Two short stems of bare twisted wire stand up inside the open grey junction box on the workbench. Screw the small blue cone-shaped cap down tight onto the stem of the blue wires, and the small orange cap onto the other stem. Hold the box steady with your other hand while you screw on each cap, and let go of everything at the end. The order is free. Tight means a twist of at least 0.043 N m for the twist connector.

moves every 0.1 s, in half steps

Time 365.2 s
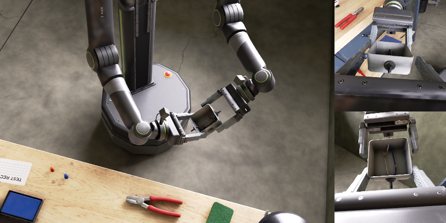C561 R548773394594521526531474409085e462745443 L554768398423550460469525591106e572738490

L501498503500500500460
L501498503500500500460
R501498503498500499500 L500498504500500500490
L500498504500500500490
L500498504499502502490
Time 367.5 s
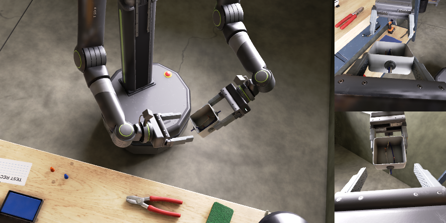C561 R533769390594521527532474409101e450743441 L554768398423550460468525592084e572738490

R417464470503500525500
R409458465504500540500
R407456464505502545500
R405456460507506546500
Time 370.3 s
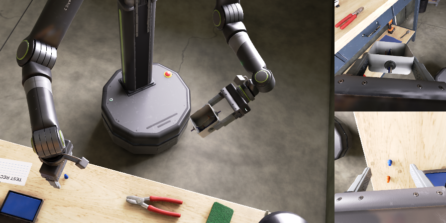C561 R439768347500600500474500403075e419714419 L554768398423550460468525592084e572738490

R502530504500500500460
R501528503498500499460
R500524504498500499466
R500518504
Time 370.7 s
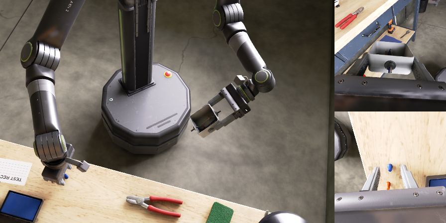C561 R439774347501600500474500403036e421716419 L554768398423550460468525592084e572738490

R501508503
R501502503
hold
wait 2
R501496503500500500474
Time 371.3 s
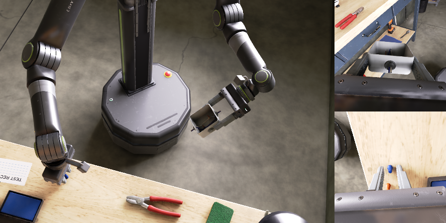C561 R439775347501600500474500403027e422717420 L554768398423550460468525592084e572738490

hold
hold
hold
hold
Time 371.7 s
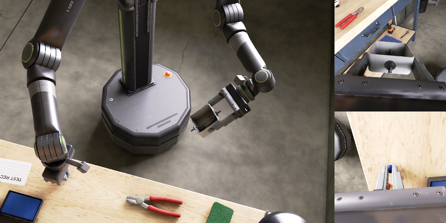C561 R439775347501600500474500403008e422717419 L554768398423550460468525592084e572738490

hold
R502490504
R502478504
R500458504
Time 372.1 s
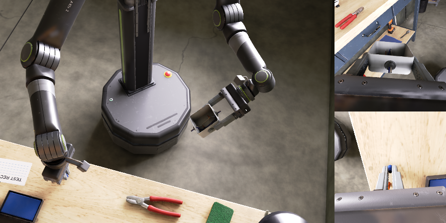C561 R439772347501600500474500404008e421716419 L554768398423550460468525592084e572738490

R500438504
R501428503502502501500
R501428503
R502440504
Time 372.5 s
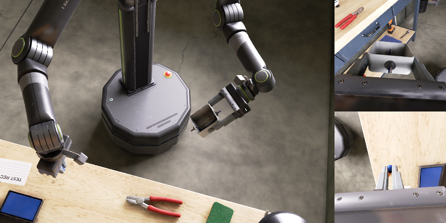C561 R439758347500600500473500404008e417711418 L554768398423550460468525592084e572738490

R502460504
R501476503
hold
hold
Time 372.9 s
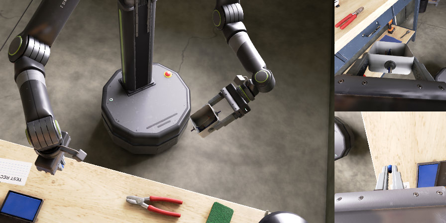C561 R439754347500600500473500404008e416708417 L554768398423550460468525592084e572738490

hold
hold
R519498512498486499500
R541498521498468496500
R571500534498448492500
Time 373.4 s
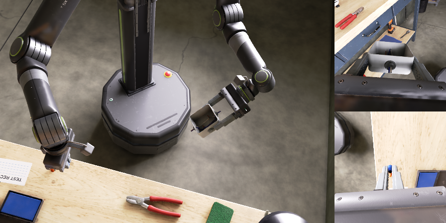C561 R445754350502600500489500401008e416710417 L554768398423550460469525592084e572738490

R593500543496432488500
R602500549494426487500
R603500550493424484500
R606500549490424482500
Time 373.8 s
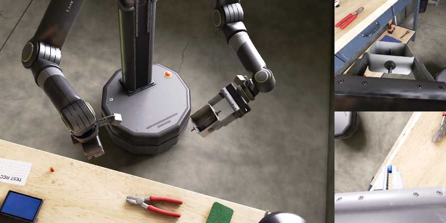C561 R467754360514599499544493411008e421718421 L554768398423550460468525592084e572738490

R606498549487426483500
R606498549484426483500
R609500548481426481500
R610500549478428482500
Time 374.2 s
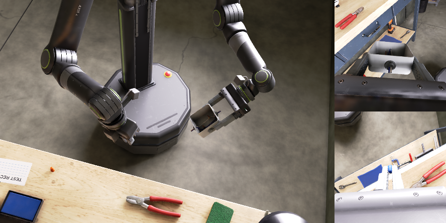C561 R491755370528596498583475450008e432727425 L554768398423550460468525592084e572738490

R608498550477432481500
R608498550475434480500
R608500550472434480500
R607500547468434480500
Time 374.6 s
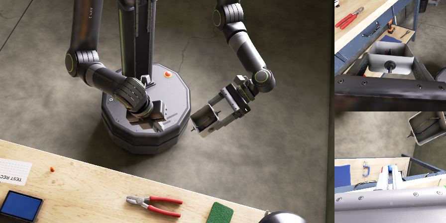C561 R515755381543590497590457502008e447738432 L554768398423550460468525592084e572738490

R605502546466438479500
R596508543473454483500
R583514537481470488500
R574520529486480492500
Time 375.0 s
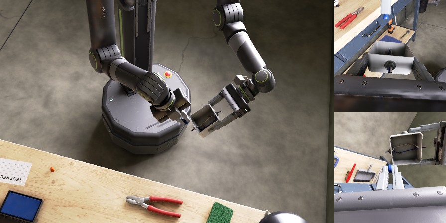C561 R535757389554584496578451538008e464744443 L554768398423550460468525592084e572738490

R562526524490486494500
R545520518495492497500
R528512512496496500500
R513504506
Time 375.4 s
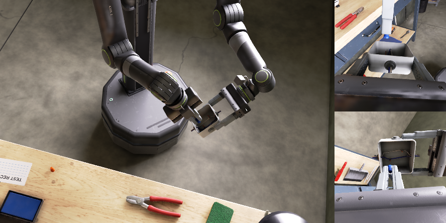C561 R544761393556583496575451544008e474746450 L554768398423550460468525592084e572738490

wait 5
R499500502
hold
hold
hold
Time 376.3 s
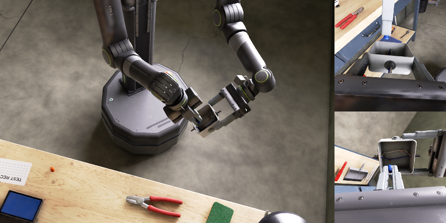C561 R544762392556583496575451544008e474746450 L554768398423550460468525592084e572738490

R503504502
R508512503
R514520504502500501500
R517524503
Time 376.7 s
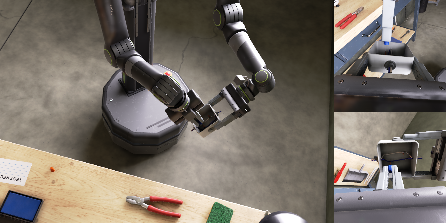C561 R546765393556583497575451544008e476746451 L554768398423550460468525592084e572738490

R515522502
R511514502500502500500
R506510501
R503508502
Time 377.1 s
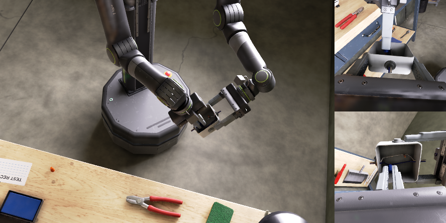C561 R548769392556583496576451543008e478746452 L554768398423550460468525592084e572738490

R503504502
R503504502503504499500
R502502501520530498500
R499500502540562496500
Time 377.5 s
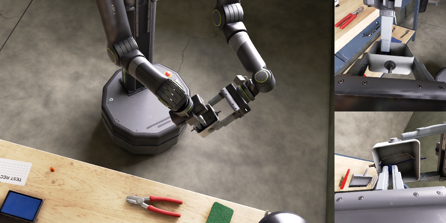C561 R549770392556583497581447525008e478746452 L554768398423550460469525592084e572738489

R499498502553580495500
R499498502559590496500
R499498502561592496500
R501500503561594496500
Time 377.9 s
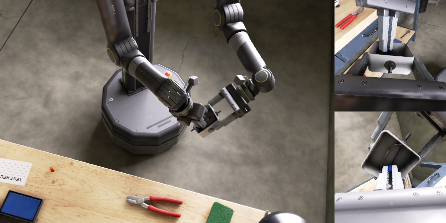C561 R549770392556583496569451447008e478746452 L554768398423550460469525591084e572738489

R501500503561594496500
R498500503560594495500
R498498503561594493500
R499498502563594494500
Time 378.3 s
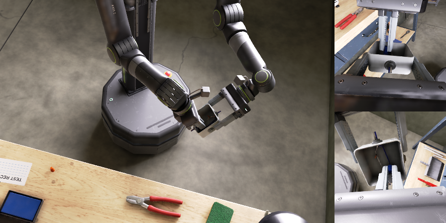C561 R549770393556583496511488401008e478746453 L554768398423550460469525592084e572738489

R501498503561594496500
R501500503561592496500
R501500503563592494500
R499498502563594494500
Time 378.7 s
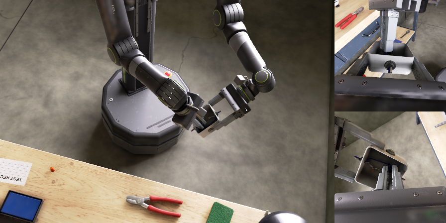C561 R549770393556583496445533423008e478746453 L554768398423550460468525592084e572738489

R499498502561594496500
R501500503561594496500
R501500503561594496500
R501498503561594496500
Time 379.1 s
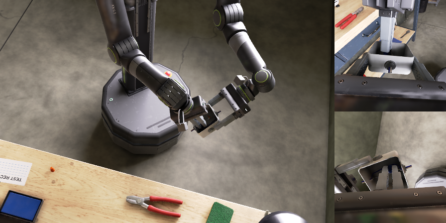C561 R549770393555583496417555497008e479746453 L554768398423550460468525592084e572738489

R499498502561594496500
R499498502563594494500
R499500502563594494500
R499500502561592496500
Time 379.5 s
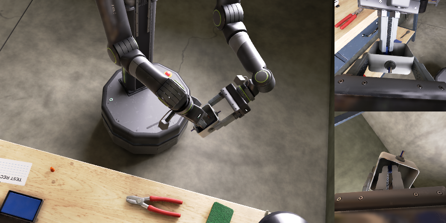C561 R549770393556583497445540574008e479746453 L554768398423550460469525592084e572738489

R499500502561592496500
R499498502561594496500
R499498502561594496500
R499500502561592496500
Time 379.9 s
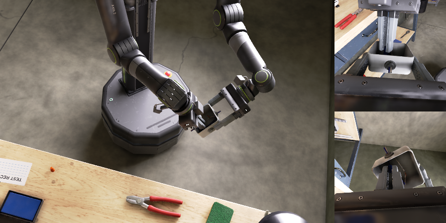C561 R549770393556583497510497599008e479746452 L554768398423550460469525592084e572738489

R501500503557586495500
R499498502549574497500
R499498502529544499500
R499498502510516499500
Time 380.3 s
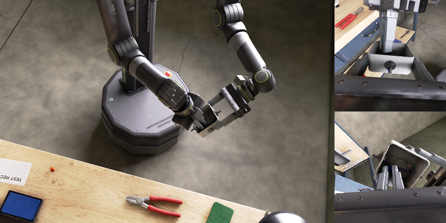C561 R549770392556583496551470581008e479746452 L554768398423550460469525592084e572738489

hold
hold
R501500503500498500510
R501500503500500500508
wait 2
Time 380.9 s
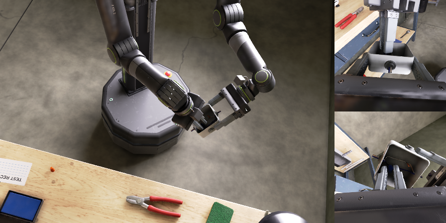C561 R549770392556583496551469580018e478746453 L554768398423550460468525592084e572738489

R499498502494494501500
R498498503477466502500
R500496504458436503500
R499498502446418504500
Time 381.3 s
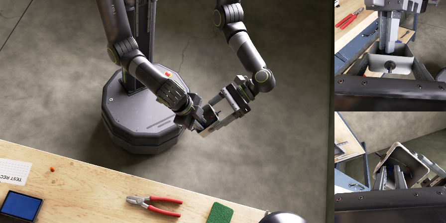C561 R549770393556583497529484594016e478746453 L554768398423550460468525591084e572738490

R499498502440410505500
R499498502437406506500
R501498503436404505500
R501498503436404505500
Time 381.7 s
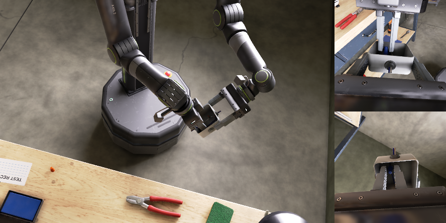C561 R549770392555583496461530587016e479746452 L554768398423550460468525592084e572738490

R501498503436404505500
R501498503436404505500
R499498502437404506500
R498498503437404506500
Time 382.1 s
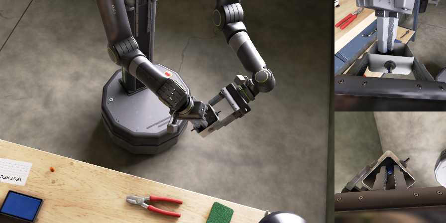C561 R549770393555583496419555519016e479746453 L554768398423550460468525592084e572738490

R499498502436404505500
R501498503436404505500
R501498503436404505500
R499498502436404505500
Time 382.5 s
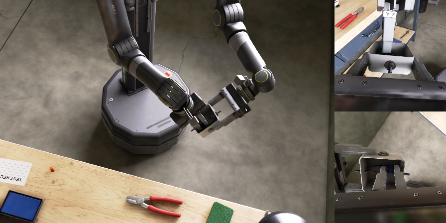C561 R549770393555583496434541437016e479746453 L554768398423550460468525592084e572738490

R499498502436404505500
R499498502437406506500
R501500503437406506500
R501498503441412504500
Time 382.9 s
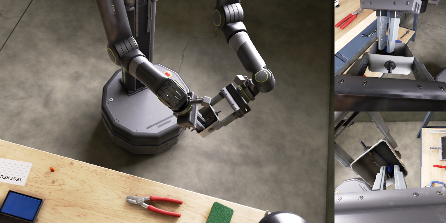C561 R549770392555583496496498400016e479746453 L554768398423550460468525592084e572738490

R501498503449424503500
R498498503470456503500
R498498503490486501500
hold
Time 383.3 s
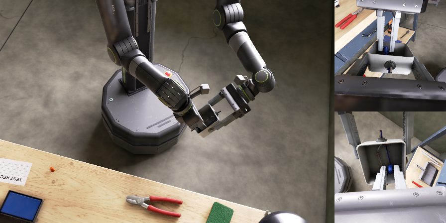C561 R549770393556583496531475408016e478746453 L554768398423550460468525592084e572738490

R501498503500500500500
R501498503500500500484
hold
hold
hold
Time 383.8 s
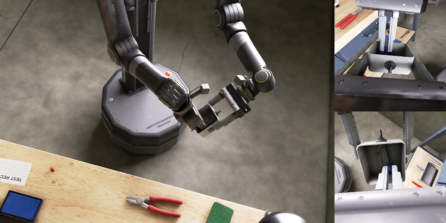C561 R549770393556583496531475408008e479746453 L554768398423550460469525592084e572738490

hold
hold
R499500502503504499500
R499500502520532498500
R499498502542562497500
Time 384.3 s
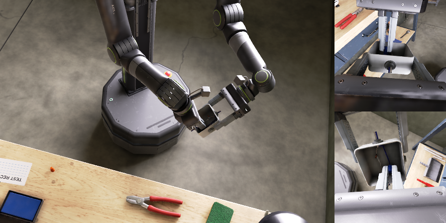C561 R549770393556583496515485402008e478746453 L554768398423550460469525592084e572738489

R499498502554582496500
R501498503560592495500
R501500503563596494500
R501500503564596495500
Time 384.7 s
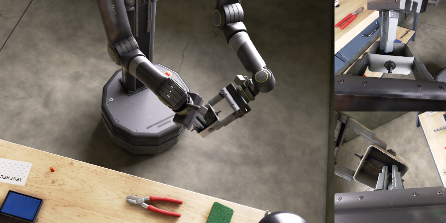C561 R549770393556583496450529419008e479746453 L554768398423550460469525592084e572738489

R499500502564594495500
R499498502564594495500
R499498502564596495500
R499498502563596497500
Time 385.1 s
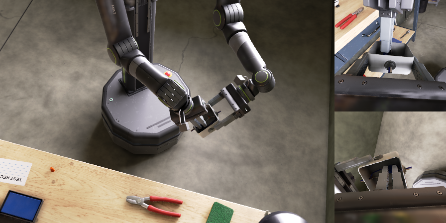C561 R549770393555583497417555492008e479746452 L554768398423550460468525592084e572738489

R501500503561596496500
R501500503563596494500
R500500504564596495500
R499498502564596495500
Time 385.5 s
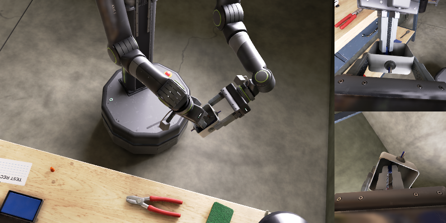C561 R549770393555583497443541571008e479746453 L554768398423550460469525592084e572738489

R499498502564596495500
R499500502564596495500
R501500503561596496500
R500498504561594496500
